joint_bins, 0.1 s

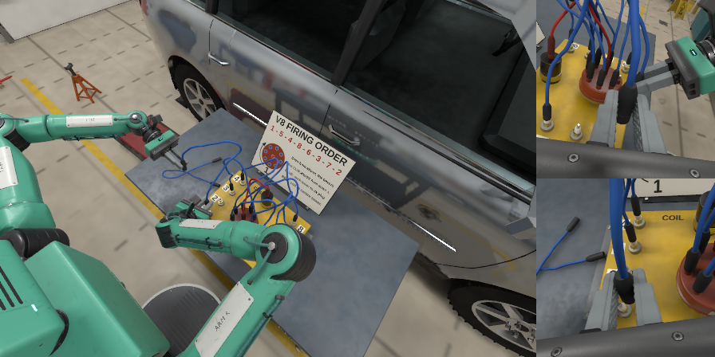R joints 114 2 -114 124 45 -75 -56, 486 104 219, 75 25 -61, 27 -96 -6, 15. L joints 116 74 -121 112 -15 51 -76, 513 243 306, 5 -94 -33, -98 -11 14, 15. Torso joints 700. Base. Camera 305 -279 1023, 43 30 -85, 64 -76 6

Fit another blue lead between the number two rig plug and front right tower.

127 130 125 132 132 115 139 0 114 120 131 122 131 125 113 0 128 128 128 128
